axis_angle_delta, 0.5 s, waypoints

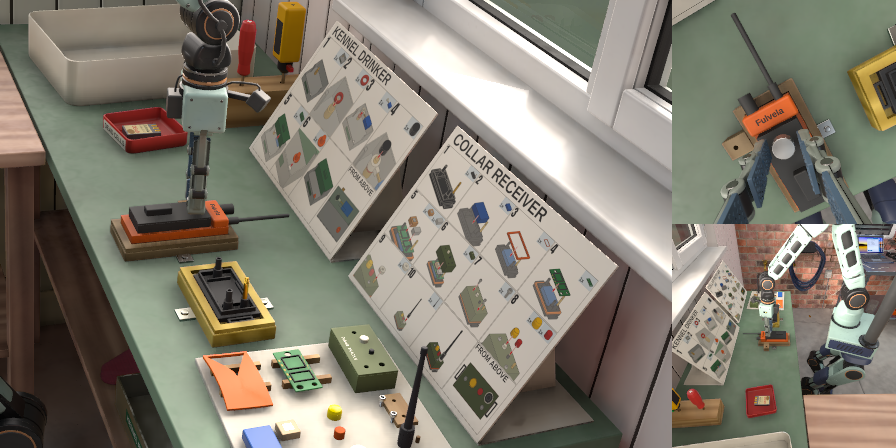R 407 148 901, 0 0 -100, 12 -99 0, 34. Base. Camera 415 -1330 1697, 12 87 -49, 99 -7 13

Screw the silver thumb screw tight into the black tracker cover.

position: 0.0 0.0 0.0; rotation: 0.00 0.00 1.00 61.9
base: 0.0 0.0 0.0
